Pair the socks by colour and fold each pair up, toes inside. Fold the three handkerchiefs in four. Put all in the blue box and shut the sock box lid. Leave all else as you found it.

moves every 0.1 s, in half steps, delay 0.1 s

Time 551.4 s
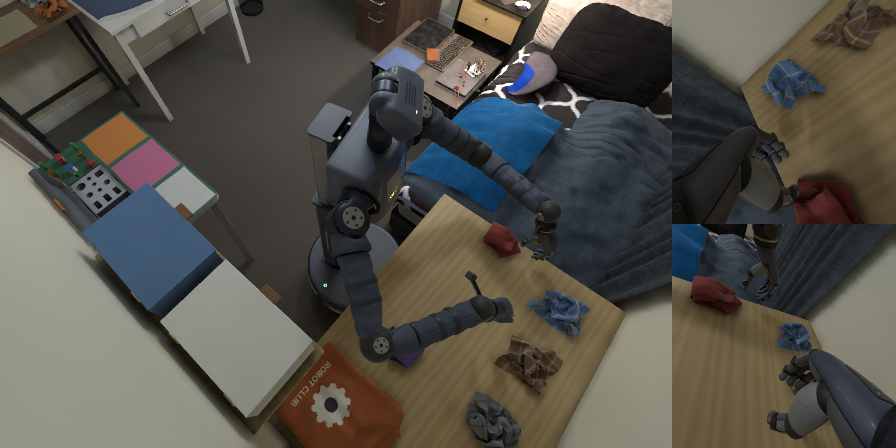C565 R619800309500600500598500521045t515517625i521577626m504577625r487578622l472579609e521744275 L672812367485598515430478568040t515481624i521426625m504426625r487425622l473423609e624770446

L494464489485506487500
L489470491485506487500
L488472490485506487500
L488478492486504488500
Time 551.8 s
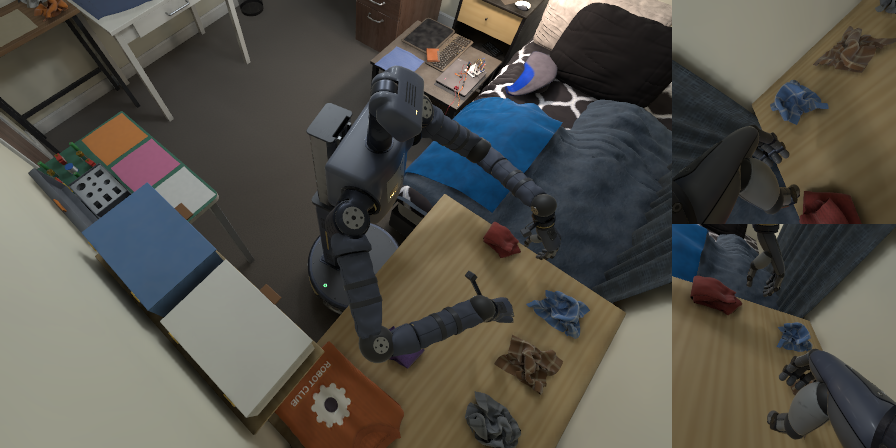C565 R619800309500600500598500521045t515517625i521577626m504577625r487578622l472579609e521744275 L670806364494600506432491573040t515481624i521426625m504426625r487425622l473423609e624771450

L491484492489504491500
L495492496
L500496500498500499500
hold
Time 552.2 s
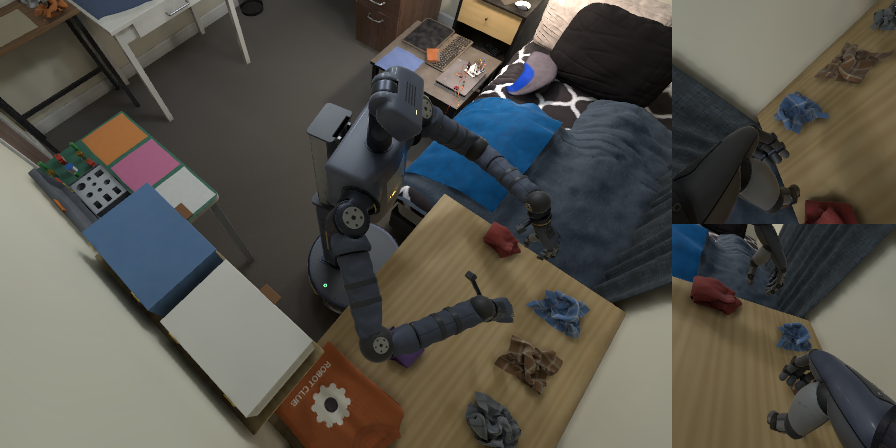C565 R619800309500600500598500521045t515517625i521577626m504577625r487578622l472579609e521744275 L669803363500600500433500575040t515481624i521426625m504426625r487425622l473423609e623773453

L500500500
B501500500
B509500496
B521500490
B527500486
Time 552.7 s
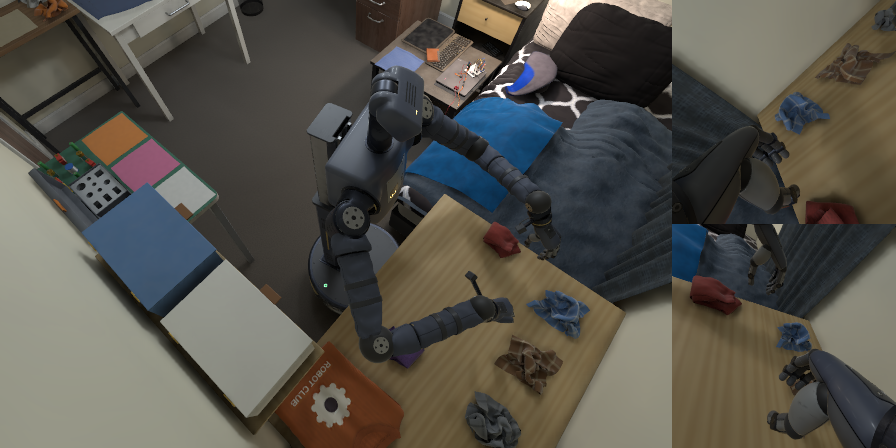C565 R619800308500600500598500521045t515517625i521577626m504577625r487578622l472579609e521744275 L670802362500600500433500575040t515481624i521426625m504426625r487425622l473423609e624773452

B522500488
hold
hold
hold
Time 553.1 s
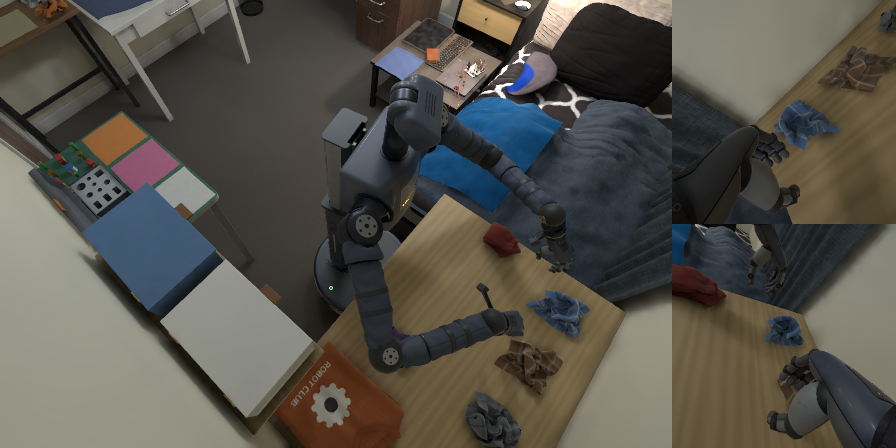C565 R625801299499600501598501517045t515517625i521577626m504577625r487578622l472579609e525744270 L678804351499600500436499577040t515481624i521426625m504426625r487425622l473423609e633773444

hold
hold
hold
hold
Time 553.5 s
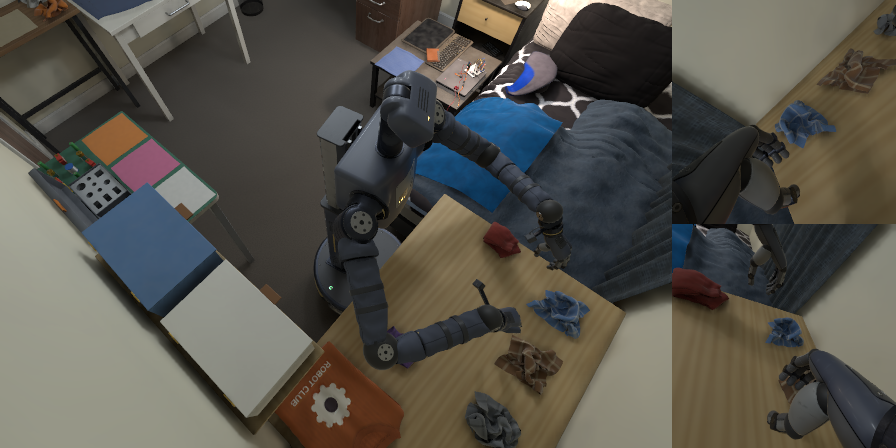C565 R623800301500600500598500518045t515517625i521577626m504577625r487578622l472579609e524744270 L675802353500600500436500577040t515481624i521426625m504426625r487425622l473423609e633773445

hold
R513500516498504499500t500503500i500497500m500499501r500497500l500497500 L512498513498508499500t500498500i500502500m500502500r500502500l500502500
R535510527500510497500t500512500i500488500m500490501r500489500l500494500 L534504522498516499500t500494500i500505500m500505500r500505500l500505500
R552518537501514498500t500505499i500497499m500499499r500494500 L552508529498520499500i500505500m500505500r500505500l500505500
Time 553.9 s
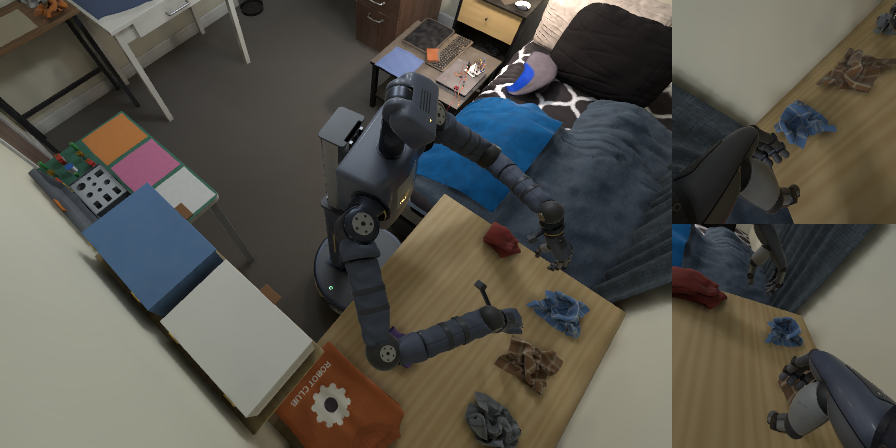C565 R626800302501600500599499515042t515518625i521575626m504576626r487576622l472577609e528746272 L678803354500600500439501579038t515480624i521427625m504427625r487426622l472424609e633771446

R558518540501514498500t501516497i500492498m500495498r500494499l501493500 L556510533498522499500t500495500i500505500m500505500r500505500l500505500
R551514539500512497500t500504500i500496500m500494500r500496499l501494500 L551506530498520499500t500499500i500502500m500502500r500505500l500505500
R538510533498512499500t501509498i500493499m500495500l500496500 L539502525498518499500t501492498i500505499m500502499
R521506518t500497501i500500501m500499500 L521500515498510499500t500497500i500502500m500502500
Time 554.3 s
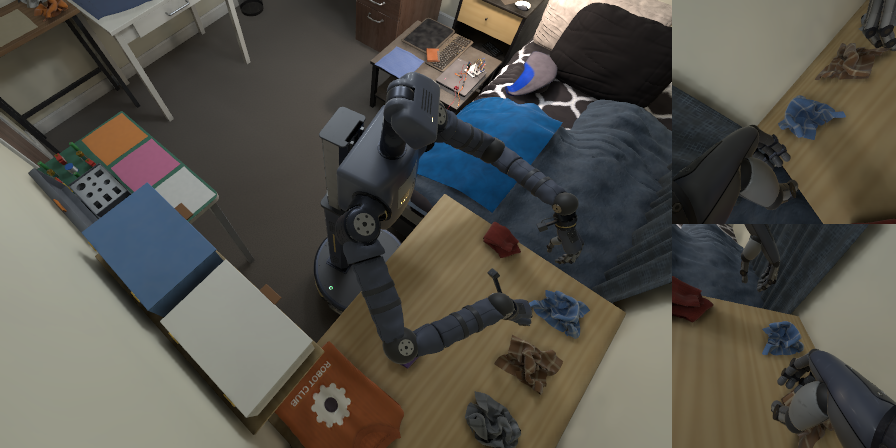C565 R638804310502600500600498506021t515531624i521566625m504568625r487567621l473569609e540750277 L689804360501600499452502588027t515474624i521432625m504432625r487433622l472431609e636768449

Rt500502500i500498500m500499500 L507502504t500492498i500505499m500502499
Rt501511497i500493498m500496499 Lt499502501i500500501m500501501
Rt500501500i500498500m500499500 Lt500495499i500503499m500501500
Rt499494502i500503501m500499501 Lt500504501i500498500
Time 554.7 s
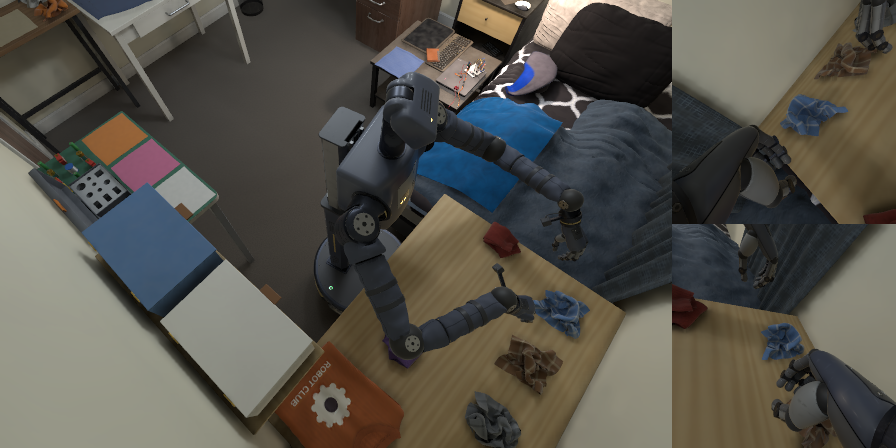C565 R639805312501600500600499503014t516535623i521562625m504566625r487566621l472568609e541751278 L691805362501600498454502589018t515468623i521436625m504434625r487434622l472432609e636768449

Rm500500501
R504498501 Lt500504501
R517496502498500496500t500498500
R539494504497502492500e526518519
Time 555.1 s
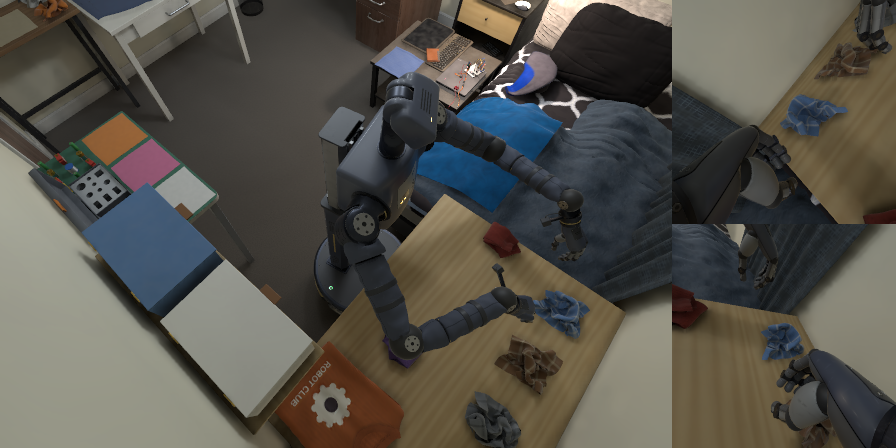C565 R640805312502600500600498503021t515529625i521565626m504565625r487566621l472568609e541751278 L691805362501600498454502589022t515471624i521435625m504435625r487434622l472432609e636768449

R562494508495504490500e540538537
R576496513497508492500e551550554
R579504512497510495500e555556568
R571518516497512497500e551560578
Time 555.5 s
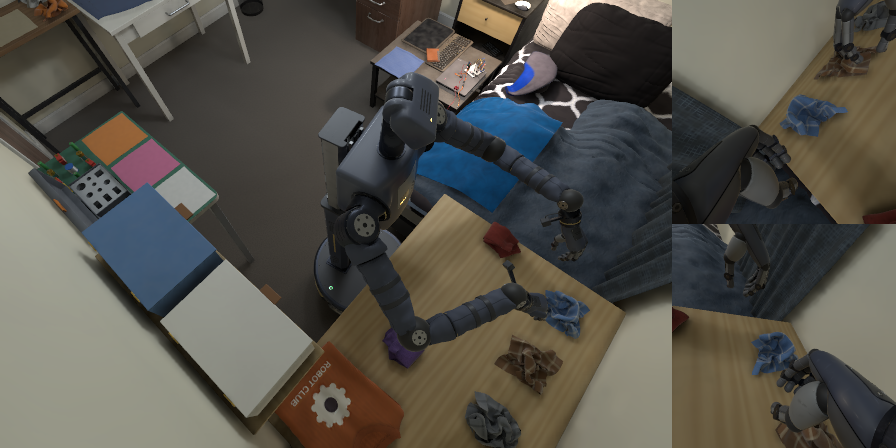C565 R654803314508600497600492499022t515528624i521565626m504565625r487566621l472568609e552761289 L691805362501600498454502589022t515472624i521434625m504435625r487434622l472432609e636768449

R555532519502516501500e545558583
R536542520503516505500e534550580
R520546520503512508500e525540569
R508540518505508507500e515530550
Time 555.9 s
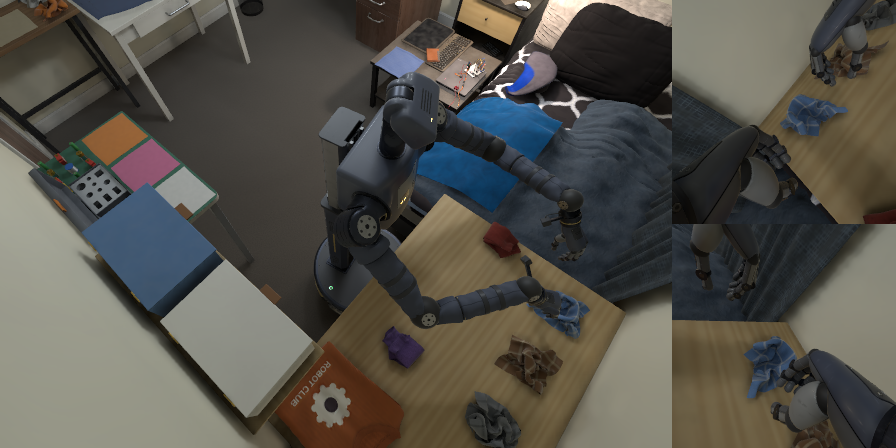C565 R665810317505600498599494490022t515528624i521565626m504565625r487566621l472568609e559769303 L691805362501600498454502589022t515472624i521434625m504435625r487434622l472432609e636768449

R504524511502504504500e508516528
hold
R499500502500500500500
hold
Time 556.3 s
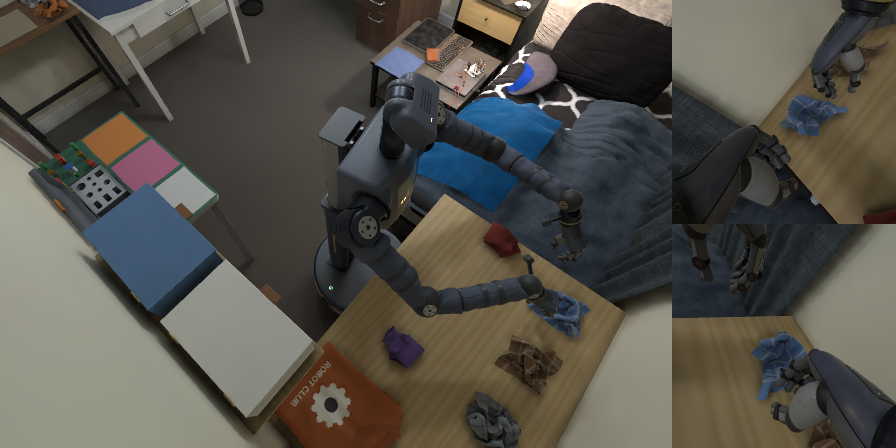C565 R666815320502600500599498486022t515528624i521565626m504565625r487566621l472568609e562773310 L691805362501600498454502589022t515472624i521434625m504435625r487434622l472432609e636768449

hold
R506504502500498500500
R515510505500496500500
R520516507500492500500
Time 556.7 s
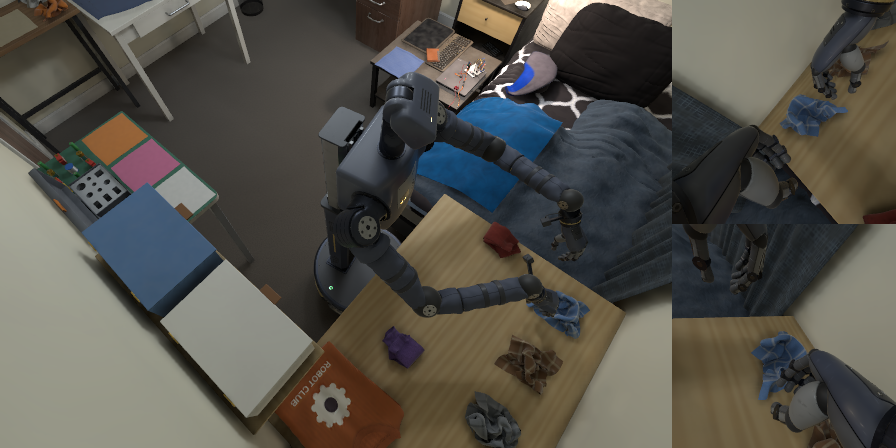C565 R667816320502600500599498487022t515528624i521565626m504565625r487566621l472568609e563773311 L691805362501600498454502589022t515472624i521434625m504435625r487434622l472432609e636768449

R522520508500492500500
R518522507500490500500
R515524505498490499500
R509526502498494499500
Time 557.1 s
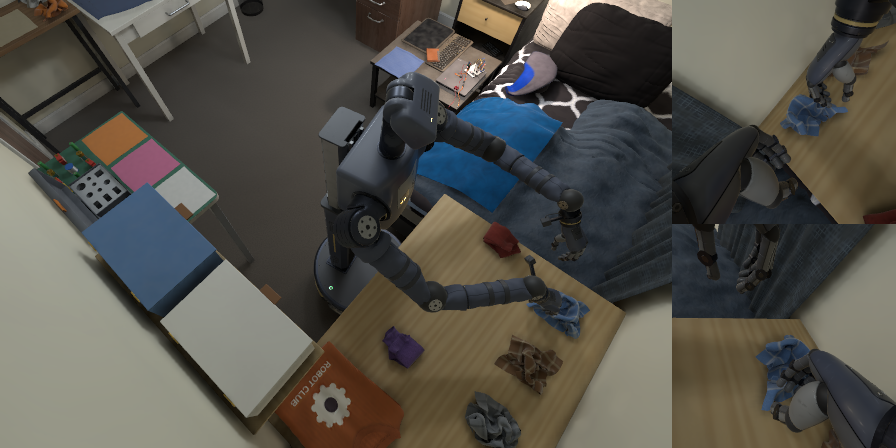C565 R670820322501600500600499493022t515528624i521565626m504565625r487566621l472568609e566771313 L691805362501600498454502589022t515472624i521434625m504435625r487434622l472432609e636768449

R502528501
R499530502501498498500
R500530500
R500524500500500500500
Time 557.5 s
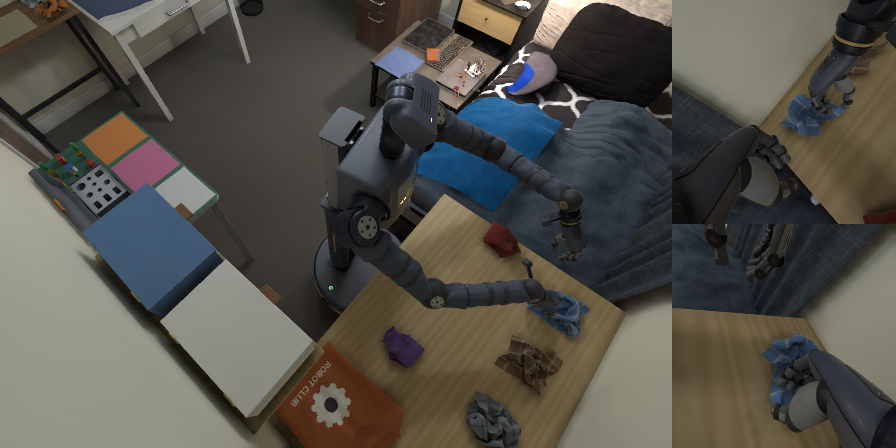C565 R672826322502600500600498497022t515528624i521565626m504565625r487566621l472568609e567772316 L691805362501600498454502589022t515472624i521434625m504435625r487434622l472432609e636768449

R500518500
R498510499
hold
hold
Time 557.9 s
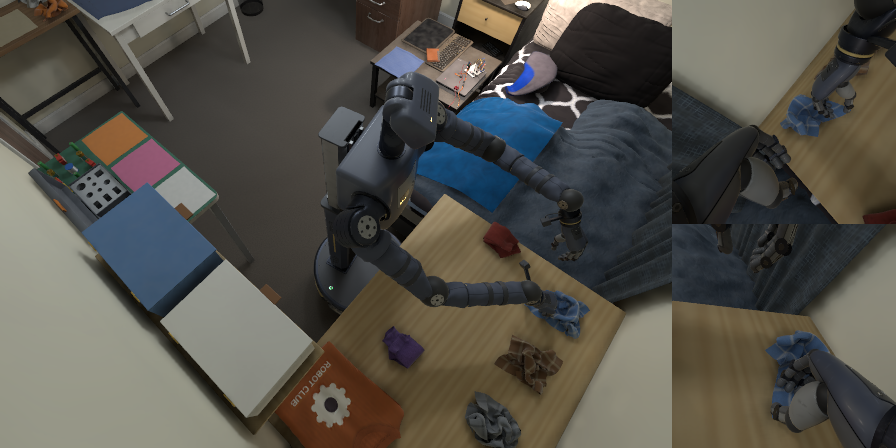C565 R672830322502600500600498497022t515528624i521565626m504565625r487566621l472568609e568772317 L691805362501600498454502589022t515472624i521434625m504435625r487434622l472432609e636768449

hold
Rt501504499i500497499m500499499r500493500l500493500 L500500500
Rt501512497i500493498m500496499
Rt502519494i499490497m500495498
Rt502518493i499491497m500495498
